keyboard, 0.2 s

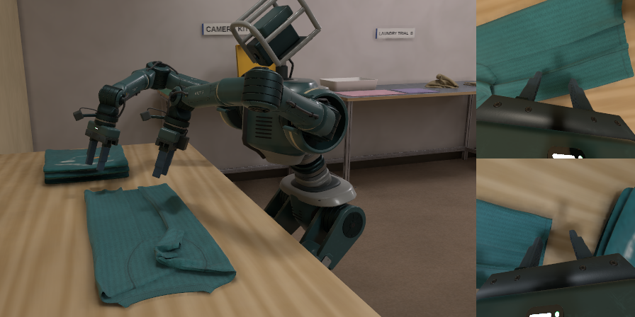R -436 374 1464, -28 95 -13, -71 -11 70, 53. L -214 360 1314, -33 94 -10, 14 16 98, 53. Base. Camera 1269, 0 24 97, 100 1 0

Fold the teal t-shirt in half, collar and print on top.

R> d2 f5 s4 k2 e7 j1 L> a1 f4 w23 i1 q5 j1
